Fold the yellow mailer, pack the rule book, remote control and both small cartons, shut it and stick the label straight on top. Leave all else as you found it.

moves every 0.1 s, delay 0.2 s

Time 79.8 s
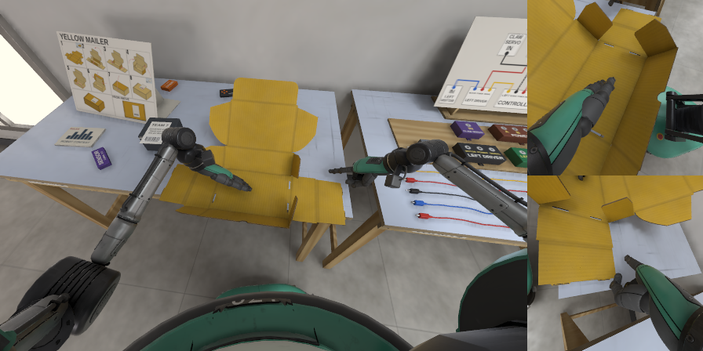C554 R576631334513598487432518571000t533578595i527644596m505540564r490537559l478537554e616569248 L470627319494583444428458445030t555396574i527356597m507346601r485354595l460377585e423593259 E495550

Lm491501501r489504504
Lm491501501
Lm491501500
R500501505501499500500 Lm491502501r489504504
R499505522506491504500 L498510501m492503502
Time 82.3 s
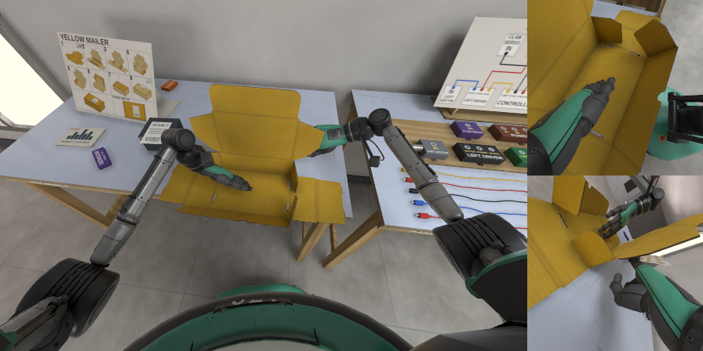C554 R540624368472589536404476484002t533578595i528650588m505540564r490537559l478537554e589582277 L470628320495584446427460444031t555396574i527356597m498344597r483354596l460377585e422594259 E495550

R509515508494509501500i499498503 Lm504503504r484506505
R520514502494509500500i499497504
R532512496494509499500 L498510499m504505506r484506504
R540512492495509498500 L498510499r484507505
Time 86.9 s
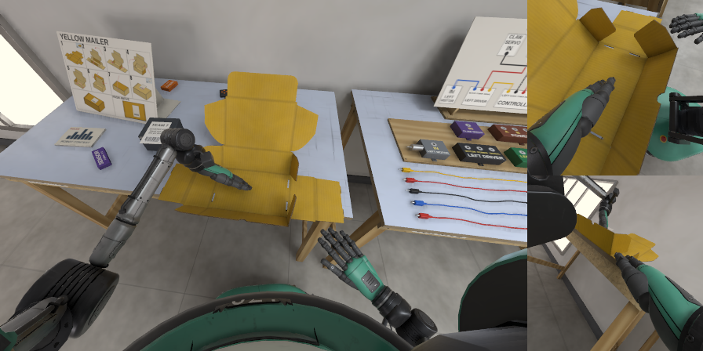C554 R549656285458570557458429556030t556604574i527643597m504653602r483645597l460623585e567583188 L470628320495585447428460443029t555396574i527356597m505347602r481355596l460377585e422594258 E495550

R493499539501503498500
R502488531504500492500 Lm498500500r493512511
R508484522507496488500
R512481517508493487500 Lm497500500
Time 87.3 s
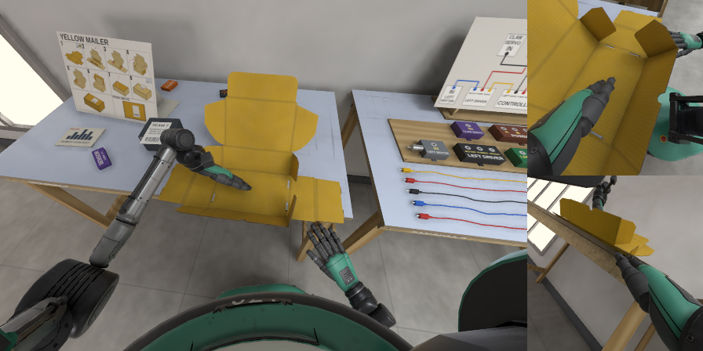C554 R543665296461564566467423555030t556604574i527643597m504653602r483645597l460623585e559593199 L470628320495584447428460443029t555396574i527356597m505347602r482355597l460377585e422594258 E495550

R512479516506489488500m500501499
R510477517502483489500 Lr494512511
R507474521497478490500m499502498
R503472524494476490500m499504495
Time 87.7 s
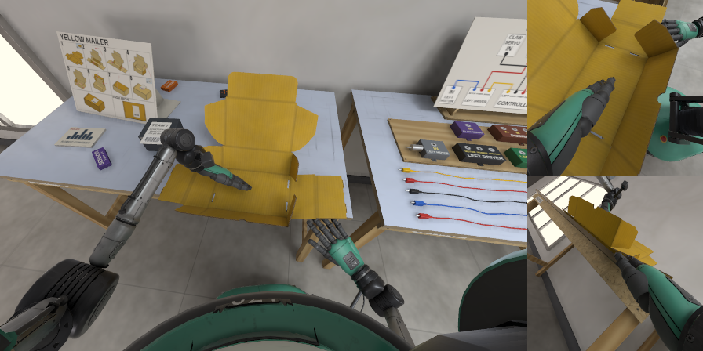C554 R547657304465563569449425543029t556604574i527643597m505651605r483645597l460623585e564593200 L470628320495585447428460443029t555396574i527356597m505347602r482355597l460377585e422594258 E495550

R498472524492478490500m499505493 Lm497500499
R491473524492481490500 Lm496500499r494512511
R485474523489483488500m498504495
R479475523484485484500m498502497 Lm497501501r494512511
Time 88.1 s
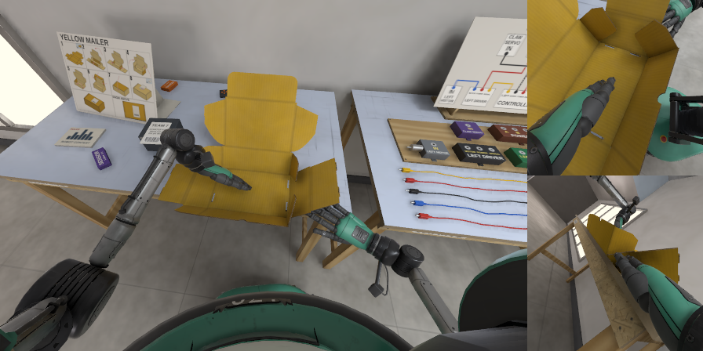C554 R547647312456573552427437527029t556604574i527643597m505652604r483645597l460623585e586591209 L470628320495585447428460443029t555396574i527356597m505347602r482355597l460377585e422594258 E495550

R488485512487492488500
R510506492500506502500 Lr494513511
R525525472510517514500m499502498 L498512496
R528534460513524515500m501500500 Lm498501501
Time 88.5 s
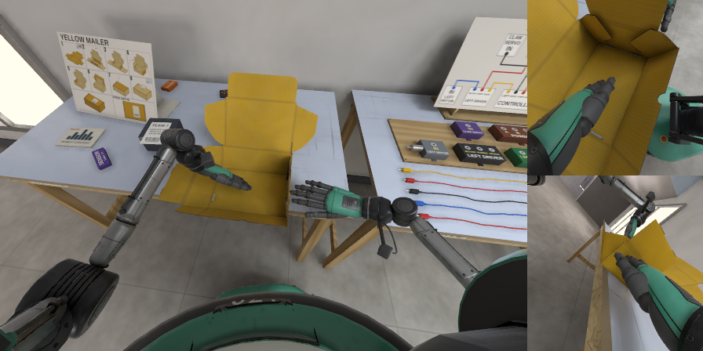C554 R542638318463588529412456520030t556604574i527643597m504654600r483645597l460623585e603584226 L470628320495585447428460443029t555396574i527356597m504347602r482355597l460377585e422594258 E495550

R521530453508522511500m501500501 L498511496r494513512
R513520444499514508500m501498503 L498510496
R507500445491505504500 L498511496m499501502
R502473457485498498500e522457466 Lr494513512
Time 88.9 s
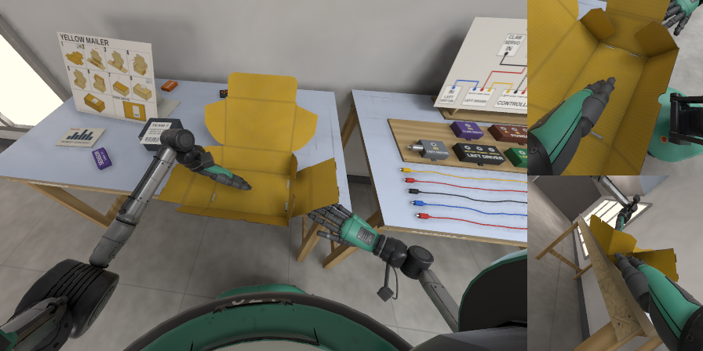C554 R551648305459575551429438534031t556604574i527643597m504655599r483645597l460623585e585587202 L470628321496585447428460443030t555396574i527356597m503347601r482355597l460377585e422594258 E495550

R499452471481495493500e544443476
R495440479480493491500e543442485 Lm499501501
R494448485483494492500e524459490
R496472493 L498512496
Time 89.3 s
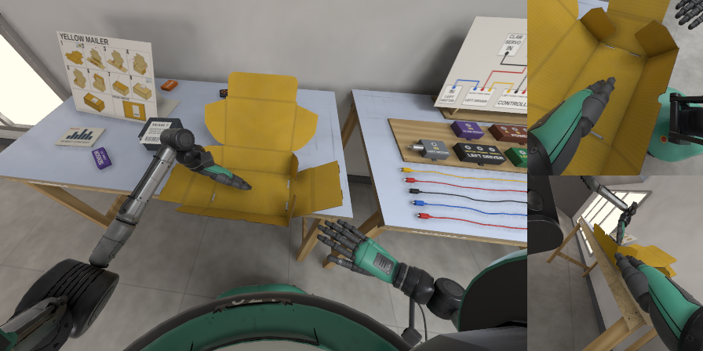C554 R553639286461584537429447545030t556604574i527643597m504653602r483645597l460623585e591571188 L470628320496585447428460443030t555396574i527356597m504346602r482355597l460377585e422594258 E495550

Lr494513512
R500500501499500501500
Lm499501502
hold
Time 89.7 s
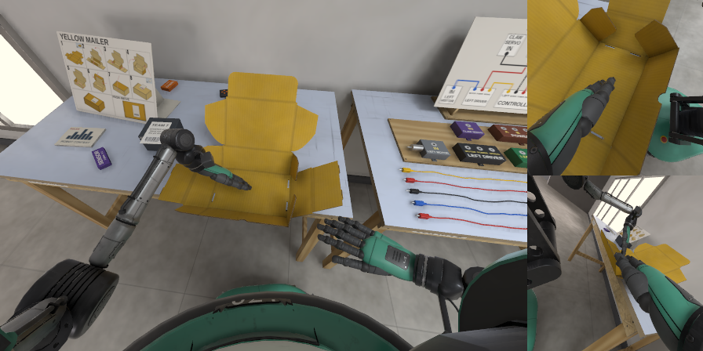C554 R551626280466591522422459548030t556604574i527643597m504653602r483645597l460623585e597560185 L471628320496585447428461443030t555396574i527356597m504346602r483355597l460377585e423594258 E495550

R500500502 Lm500501501
R500500503 Lm500504504 B500500498
R500500505500499500500 L497512497491500505500m499505505r494514513 B499501495
R499501506500498500500 L495512496491499505500m499500499 B499502493
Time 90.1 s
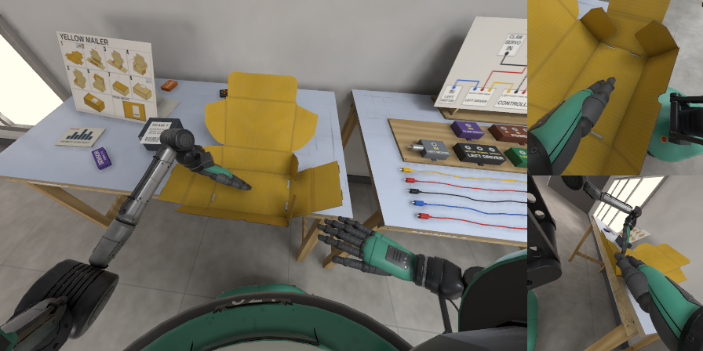C554 R551626280465591521423459549030t556604574i527643597m504653602r483645597l460623585e597560185 L470628320496585447428461443030t555396574i527356597m504347602r483355597l460377585e422594258 E495550

R499500507500498500500 L494512495490499505500m499498497 B498503491
R498500508500498500500 L493512495490498505500m499498496r493511510 B498503489
R498500509500497500500 L492512495490498505500m499498497 B497504487
R498500510500497500500 L492512495491497505500m499498496r493511510 B497504485
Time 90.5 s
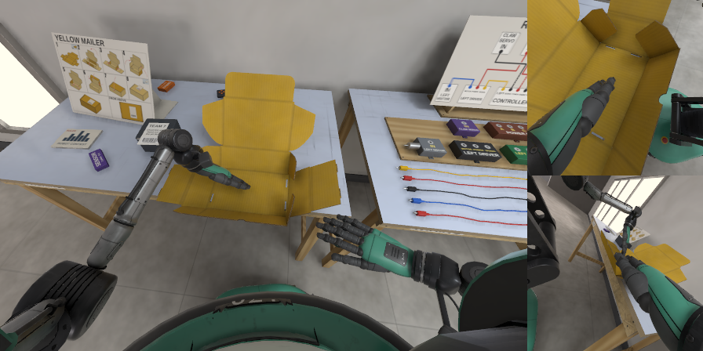C554 R551626282465591521422459547030t556604574i527643597m504653602r483645597l460623585e598561187 L469628321497585447429461441029t555396574i527356597m504349605r483356599l460377585e422594257 E495550

R497500511500497500500 L491512495491497505500m499499496r493511510 B497505483
R497500512500496500500 L491512495490497505500 B497506481
R497500513499496500500 L490512496490496504500m499501499r493511509 B496507479
R496500514499496500500 L489512495490496504500m499498496r493510509 B496506478
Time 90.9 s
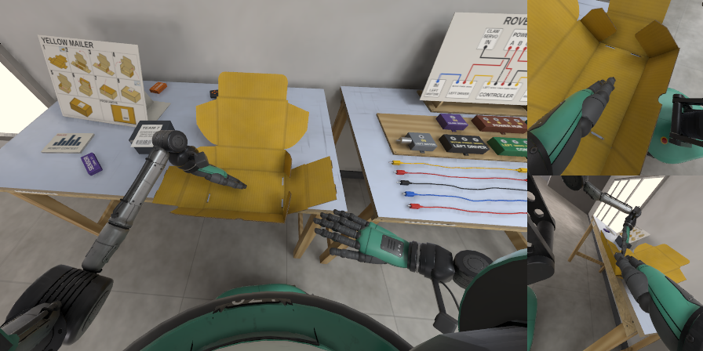C554 R550626286464591519420459543030t556604574i527643597m504653602r483645597l460623585e601564192 L467628320499585447432461438030t555396574i527356597m504347603r483355598l460377585e420594256 E495550

R495500514500496500500 L489511495490496504500m500497498r492511510 B496507477
R496500515500495500500 L490511495490496504500m500497498 B496507476
R495501515500495500500 L489511495490495504500m501501503r492512511 B496507476
R495500516500495500500 L489511495490495503500m501503504r492512511 B496507476
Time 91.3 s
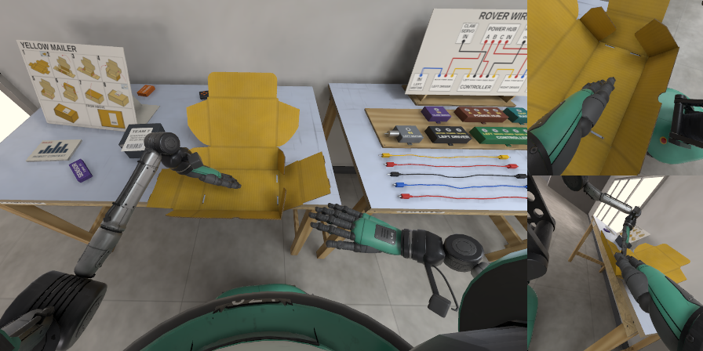C554 R548626291463591517417459538030t556604574i527643597m504653602r483645597l460623585e606567199 L463628320502585447436460434030t555396574i527356597m504345598r483354597l460377585e418594254 E495550

R495500516500495500500 L489511495490496503500 B496508475
R494500515500495500500 L489511495491496503500m500502503 B496508475
R494500514500496500500e508503521 L489512494490495503500m500502502 B496507476
R494500514500496500500e507503520 L489511494490495503500 B495507476
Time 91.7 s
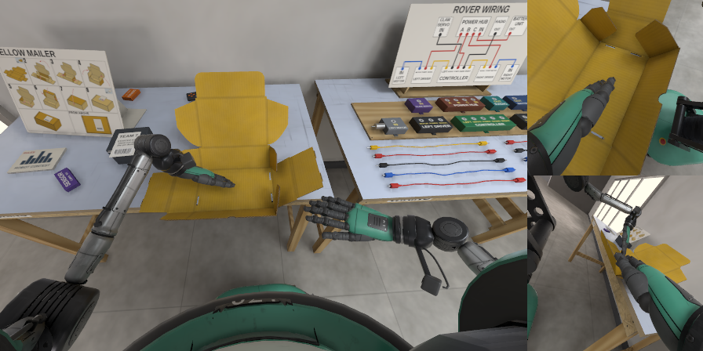C554 R546626296462591514415459532030t556604574i527643597m504653602r483645597l460623585e609570208 L459628319506585447441460430030t555396574i527356597m505346601r483355597l460377585e416594251 E495550

R495500514500496500500 L490511494490496503500 B496507477
R494500513500496500500 L491511494490496502500m499502502r491512510 B496507478
R494500512500496500500 L491511495490496502500m499502503 B496506480
R495501511500496500500 L491511495490496502500r491512510 B496505481
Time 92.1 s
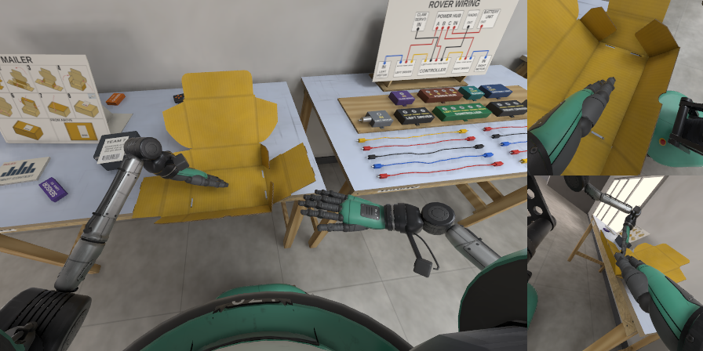C554 R544626301461591512413459526030t556604574i527643597m504653602r483645597l460623585e611572217 L455628318509585448446460426030t555396574i527356597m505346601r483355597l460377585e414594248 E495550

R495500510500496500500 L492511494490497502500m499501502 B497505483
R496500510500497500500 L493511494490497502500r491513511 B498505484
R496500509500498500500 L494512494m499500500 B498504486
R496501507499498500500 L494512495490498502500m499502502 B498503489
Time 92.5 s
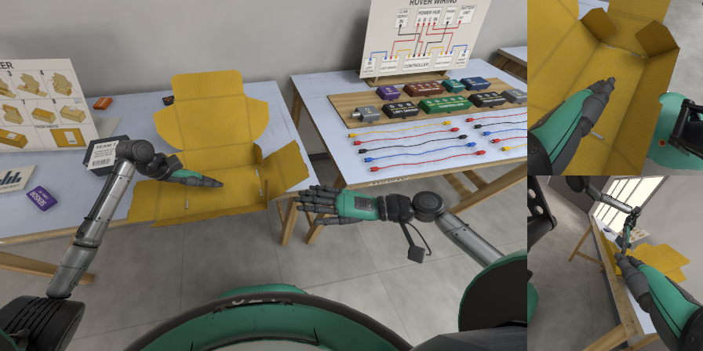C554 R542626305460591509411459521030t556604574i527643597m504653602r483645597l460623585e612574224 L453628318512585448450461423029t555396574i527356597m504347602r483356598l460377585e413594245 E495550

R497500506 L496512495m499502502r491511510 B498503491
R498500505500499500500 L497511495489498502500m499501501 B499502493
Lm499500500r491511510 B499501496
R499501503 L498512496m500500499
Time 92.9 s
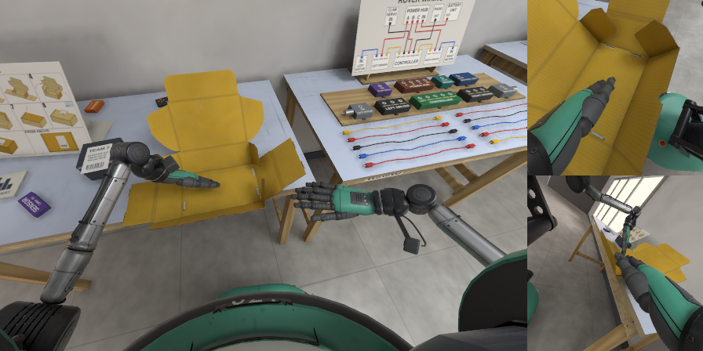C554 R540626308460591508411459519030t556604574i527643597m504653602r483645597l460623585e612576227 L451628317514585449452461422029t555396574i527356597m504347603r483356598l460377585e412594244 E495550

R499501502 Lr491511510
hold
L499511497m500501501
hold
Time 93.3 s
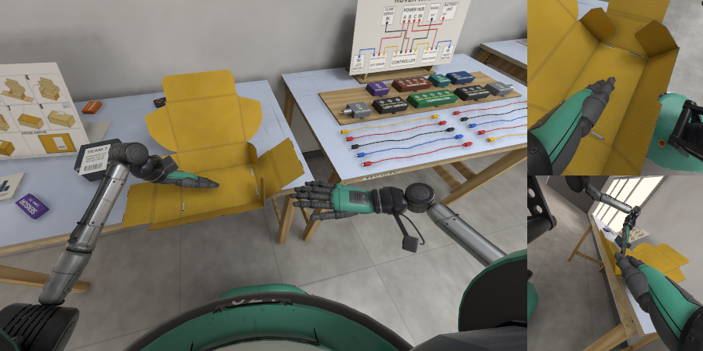C554 R540626308460591508411459518030t556604574i527643597m504653602r483645597l460623585e611576228 L450628317514585449453461421030t555396574i527356597m504347601r482355598l460377585e412595243 E495550

hold
Rt502499500i500499501 Lr491511510
Rt517484510i498492509m500494506r500498502 Lm500501502
Rt522456528i496480518m500482515r501490510l502497504 Lr491511509
Rt502427543i495472521m500468519r503482515l505492509 Lr491510509
Rt460412540i496473516m500465515r504475517l509485515 Lr491511509
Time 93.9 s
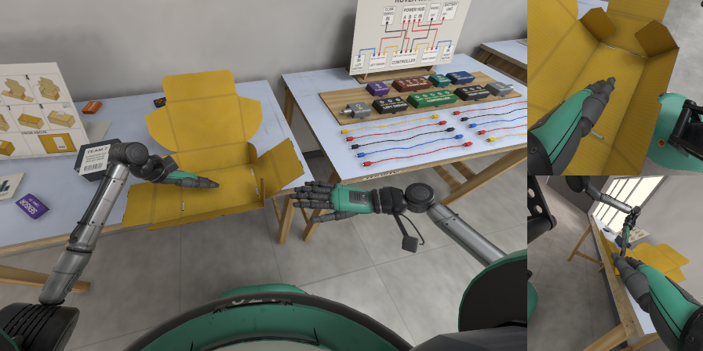C554 R540626308460591508411459518034t567595580i526639603m504649606r483644599l460623585e611576228 L450628317514585449453460421030t555396574i527356597m504346602r482355598l460377585e412594243 E495550

Rt445432522i498482509m500476508r503473514l510484513
Rt455458504m500486503r502482508l506490507
Rt478480497r501490504l503496503
Rt490491497
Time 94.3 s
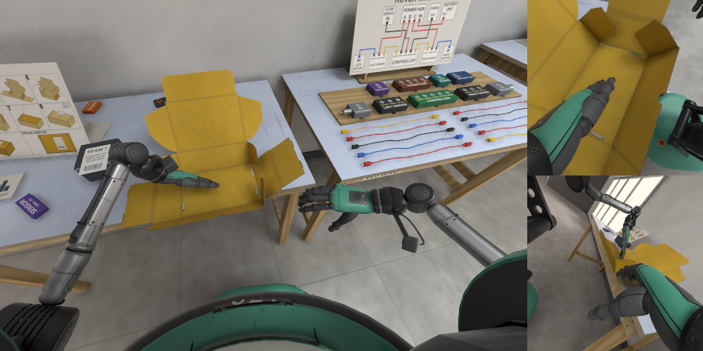C554 R540626308460591508411459518094t530501626i521608623m504611625r487613620l471605601e611576228 L450628317514585449453460421030t555396574i527356597m504347602r482355597l460377585e412594243 E495550

Lr491511510
hold
Lm500502501
hold
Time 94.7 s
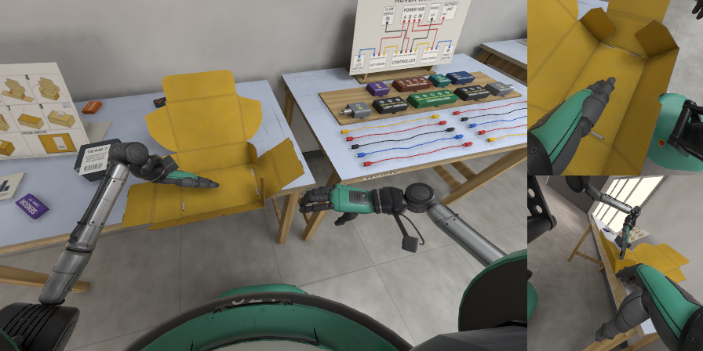C554 R540626308460591508411459518096t515488623i521606624m504607625r488607622l472604603e611576228 L451628317514585449453460421030t555396574i527356597m504347602r482355597l460377585e412594243 E495550

hold
Lm499503503
Lm499502503
hold
Lr491510509
Lm499501501
hold
Lm499500501
Lm499501501
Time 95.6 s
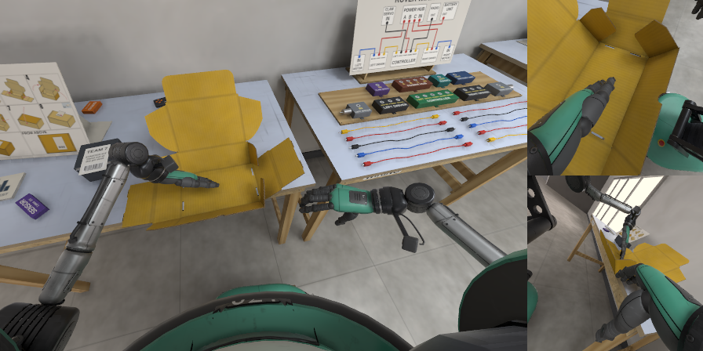C554 R540626308460591508411459518096t515488623i521606624m504607625r488607622l472604602e611576228 L451628317514585449453460421029t555396574i527356597m505347602r482355598l460377585e412594243 E495550

Lm499501501
R496496503499501498500
R482481509498503493500
R468465514497504487500
